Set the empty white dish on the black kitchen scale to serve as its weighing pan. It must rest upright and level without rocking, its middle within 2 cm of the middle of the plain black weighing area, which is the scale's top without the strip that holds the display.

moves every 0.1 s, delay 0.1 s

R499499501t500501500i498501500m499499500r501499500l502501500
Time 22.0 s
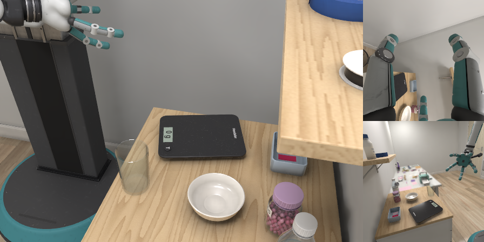C538 R454576453587520546550469419158t500410647i585472647m553573647r447573647l415472647e382468457

Ri497501501m500500499r503496501l500500499
Ri497501501r508489504l500500499
Rt500501500i496501501m499499500r508489504l501500500
Rt500502500m498498500r508489503l503501500
Ri497501500r508489502
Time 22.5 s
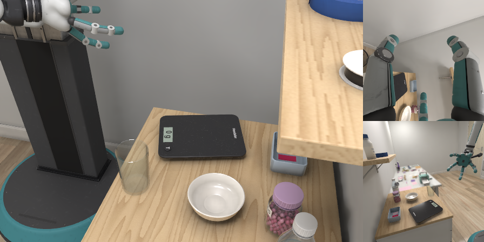C538 R454576453587520546550469419153t500412647i581474648m552572646r455563650l416473646e382468457

Rt500503500i497501500m498497500r508489502l503501500
Rt500504500i497501500m498497500r508489501l504501500
Rt500504500i496501500m498497500r508489500
Rt500505501i496501500r508489500l502501500
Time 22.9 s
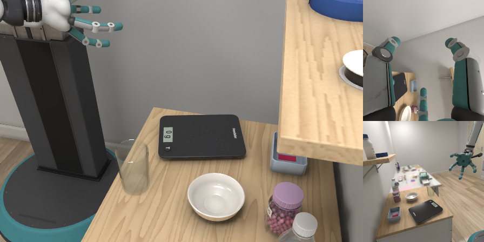C538 R454576453587520546550469419136t500416647i577475648m549568646r464550652l421474647e382468457

Rt500506501i496501500r508489499
Rt500506501i496502500r508489499
Rt500505500i496502500r508489498
Rt500505500i496502500r508489498
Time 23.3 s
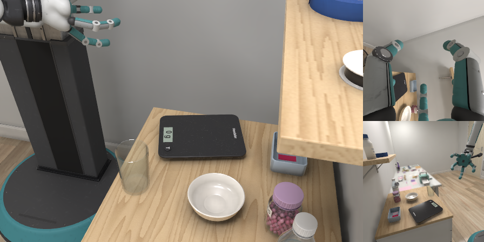C538 R454576453587520546550469419120t500423648i572477648m548567646r474536651l422475647e382468457

Rt500505499i496501499r508489497
Rt500506499i496501499r508489496
R498499502t500506499i496501499r507490496
Rt500505499i495501499r507490495
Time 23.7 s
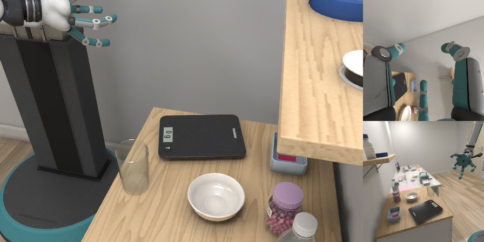C538 R454576453587520546550469419104t500430647i567478647m548567646r483523647l422475647e382468457

Rr507490494
Rt500502500i498501500r507490494
Rr507491494
R501499498501501500500r507491493
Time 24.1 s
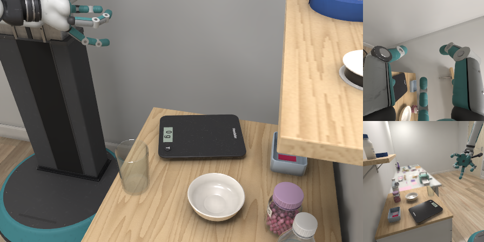C538 R453576453587520546550469419092t500434646i563480647m548567646r491512641l422475647e382468457

R508502489504505501500r506491493
R515505480507508502500r506492492
R518507476510511503500r506492492
R519509475512513504500r506492492
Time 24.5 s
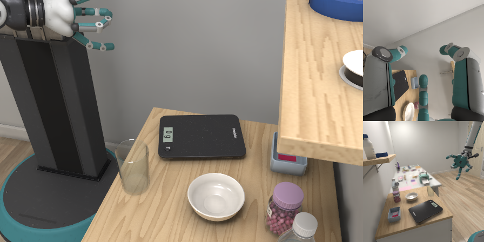C538 R458577447590519540544476413083t500435647i563480647m548567646r499501632l422475647e384470455

R518510475512514504500r505493491
R517511475512514504500r505493491
R517512475512514504500r505494491
R517513475512514504500r504494490
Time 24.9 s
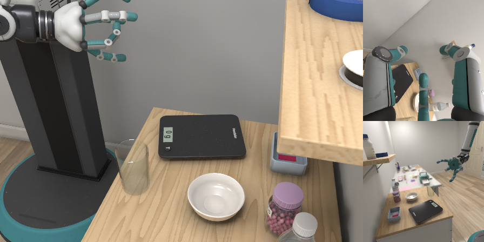C538 R467582435595519525526496404088t500435647i563480647m548567646r505493622l422475647e389474451

R517513476512514504500r504494490
R517514476512514505500r504495490
R516514476512514505500r503495490
R516514476512514504500r503496490
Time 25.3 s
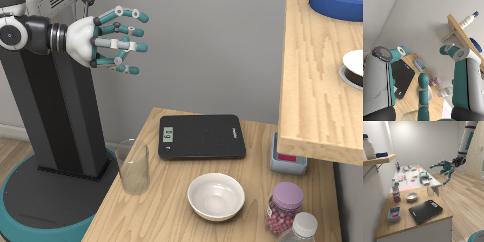C538 R475589424597522509506515401093t500435647i563480647m548567646r510486610l422475647e394479448

R516515476512514504500r502497491
R516516477512514504500r501498492
R516515477512514504500r501499494
R517515477511514504500r500500495
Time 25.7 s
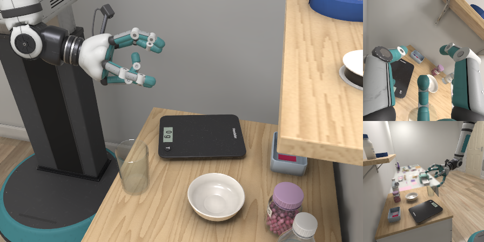C538 R483596413596528494484533407096t500435647i563480647m548567646r512483599l422475647e399483446

R517516477511514505500r500500495
R516517478512514505500
R516517478512514504500r500500497
R517516478512514504500
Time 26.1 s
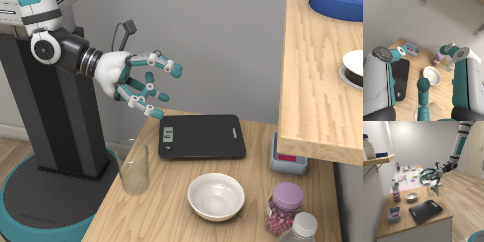C538 R490604402591537481464547420096t500435647i563480647m548567646r512483594l422475647e405487446

R517516478512514504500
R517517478512514504500
R517517478512514505500
R518516479512514505500
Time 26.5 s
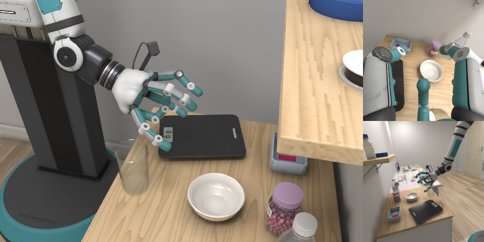C538 R498612392583547470446557439096t500435647i563480647m548567646r512483593l422475647e411492446

R518516479512514504500
R519517480511513504500
R520517480510512504500
R520516481509511503500
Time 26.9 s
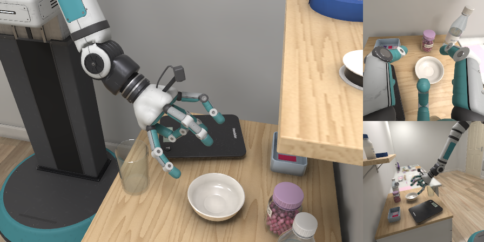C538 R507620382573558464432562462096t500435647i563480647m548567646r512483593l422475647e417499445

R518512485506507502500
R514508489503503501500
R508504494
hold
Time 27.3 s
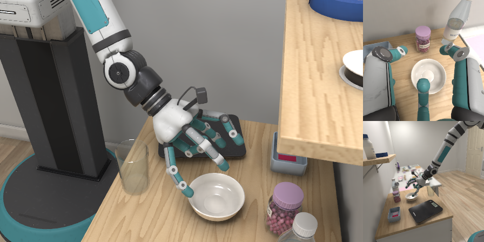C538 R514626376568563463427563473096t500435647i563480647m548567646r512483593l422475647e422508444

hold
hold
hold
R502502492
R505506483
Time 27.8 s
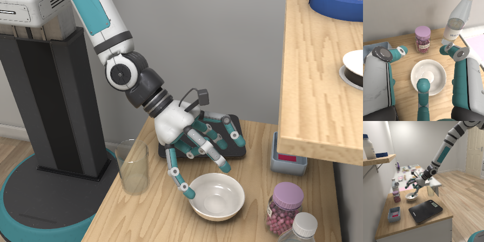C538 R515626376568563463427563473096t500435647i563480647m548567646r512483593l422475647e422509443

R504515484
R502522491
R501523498
R500519500
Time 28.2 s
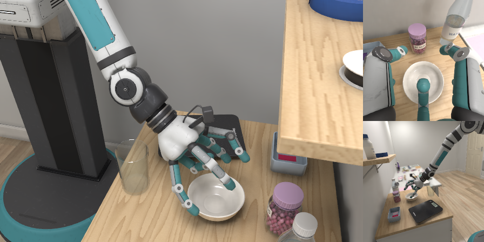C538 R516633369568564463427563473096t500435647i563480647m548567646r512483593l422475647e423517440

R499513501
R499510501
hold
R499501502
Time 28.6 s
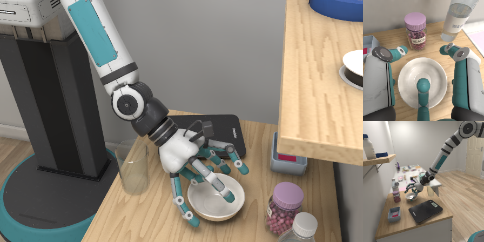C538 R517640369568563463427563473096t500435647i563480647m548567646r512483593l422475647e425523439

hold
hold
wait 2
R500498501
hold
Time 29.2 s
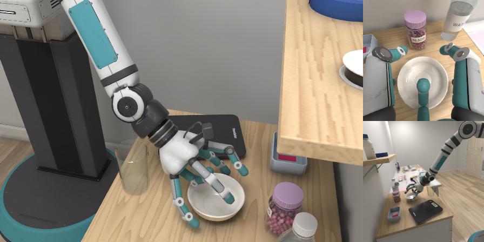C538 R517640369568563463427563473096t500435647i563480647m548567646r512483593l422475647e425524439

hold
hold
Rm493490503l513504503
Rm492489503
Rm492489502l513504502
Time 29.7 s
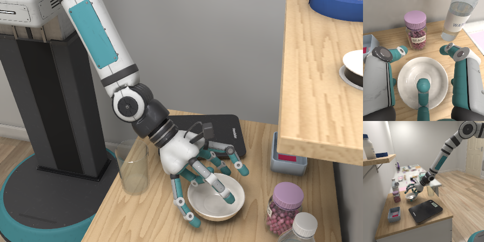C538 R517640369568563463427563473093t500435647i563480647m545562648r512483593l428477648e425524439

Rm494492501l509503501
Rm496494500l506502500
Rm497495500l508502500
Rm496494500l508502500
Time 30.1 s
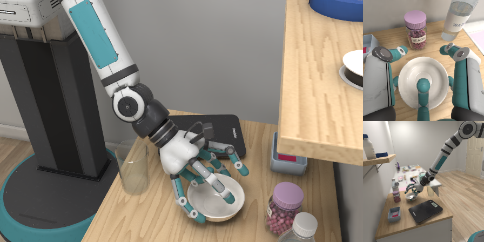C538 R517640369568563463427563473086t500435647i563480647m539554649r512483593l437479649e425524439

Rm495493500
Rl507503500
hold
hold
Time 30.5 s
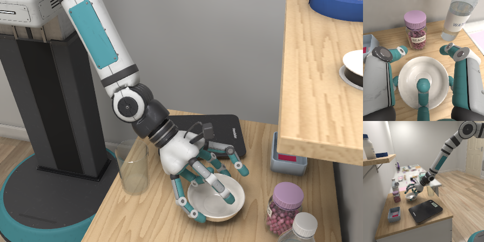C538 R517640369568563463427563473085t500435647i563480647m539552649r512483593l438479649e425524439

R499494502
R499490502
R499486502
R499483504
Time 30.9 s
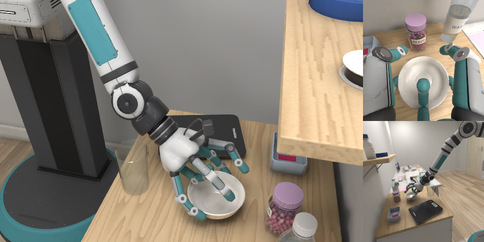C538 R517638369568563463427563473085t500435647i563480647m539552649r512483593l438479649e424522439

R499478508499498500500
R499475513500496500500
R500477519500495501500
R499481523500495501500
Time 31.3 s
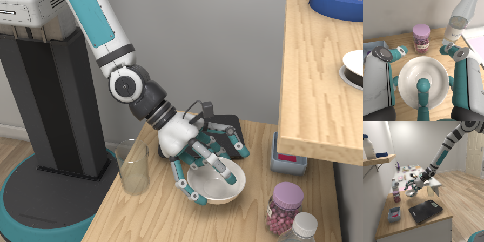C538 R517629373569563465428563470085t500435647i563480647m539552649r512483593l438479649e423515441

R499489517
hold
hold
R499499501
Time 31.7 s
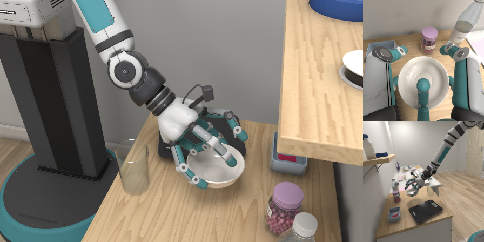C538 R517626378570564468429562467085t500435647i563480647m539552649r512483593l438479649e422509444

R499498503500499500500
R499495513500497500500
R499493525500495499500
R500492536500494499500
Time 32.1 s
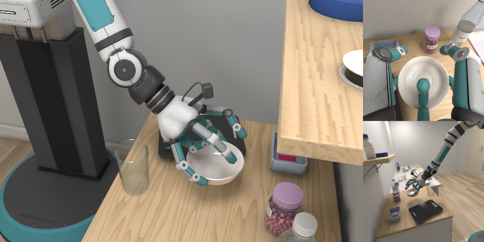C538 R516625382571564470430562465085t500435647i563480647m539552649r512483593l438479649e422508444

R499494542500493500500
R499496546500491500500
R499499549500491500500
R499503547500492500500
